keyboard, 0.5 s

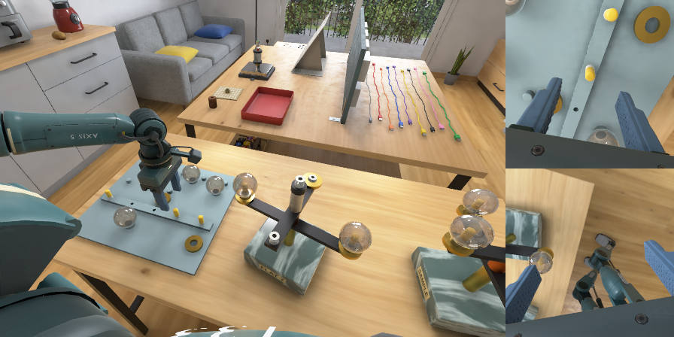R 530 210 -24, 0 100 -1, 18 -1 -98, 110. L -211 479 423, 0 100 0, -22 0 -97, 58. Base. Head 28 42. Camera 581, 0 67 74, 100 0 0

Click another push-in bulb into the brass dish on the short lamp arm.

L> f38 s1 x29
